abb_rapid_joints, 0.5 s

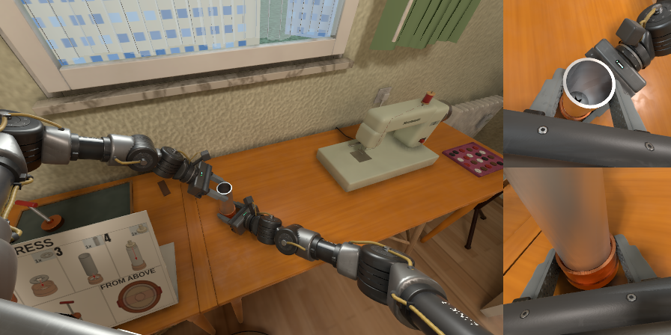R joints 45 1 -92 64 4 -8 -129, 561 193 779, 44 82 -37, 88 -47 0, 64. L joints 88 48 -121 98 -15 17 -115, 560 192 898, 15 -73 -67, -98 -20 -1, 51. Torso joints 761. Base. Camera 148 17 1461, 69 13 -71, 19 -98 0
T_ROB_R: MoveAbsJ [45.3,1.4,-91.5,64.0,4.4,-7.8,-128.7], vmax, fine, tool0;
T_ROB_R: g_MoveTo 64.0;
T_ROB_L: MoveAbsJ [88.4,47.9,-121.1,98.4,-14.9,16.9,-115.4], vmax, fine, tool0;
T_ROB_L: g_MoveTo 50.8;
Set_torso [761.2];
Set_base [0.0,0.0,0.0];

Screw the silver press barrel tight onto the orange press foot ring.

T_ROB_R: MoveAbsJ [45.3,1.2,-91.5,63.9,4.4,-7.6,-128.6], vmax, fine, tool0;
T_ROB_R: g_MoveTo 50.1;
T_ROB_L: MoveAbsJ [88.2,47.6,-121.3,98.0,-15.1,17.0,-115.4], vmax, fine, tool0;
T_ROB_L: g_MoveTo 66.8;
Set_base [0.1,0.0,0.0];
